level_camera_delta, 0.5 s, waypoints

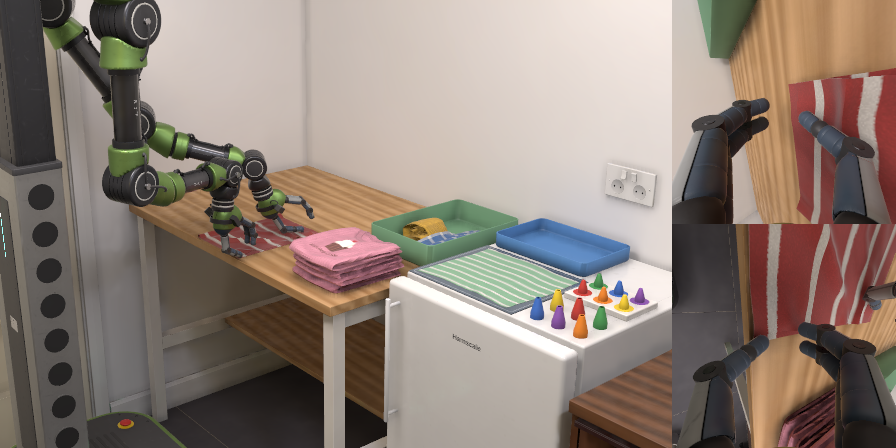R -258 927 2475, 35 85 40, 55 -53 65, 32, tips 0 -25 145, 12 24 146, -12 24 147. L -97 913 2647, 79 56 24, -53 83 -17, 32, tips 0 25 145, 12 -24 146, -12 -24 147. Base. Camera 956, 0 33 94, 100 0 0

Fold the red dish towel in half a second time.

R500502499500500500505t500495501i500500500m500500500 L504512498501499500501t500500500i500500500m500500500 B500500500
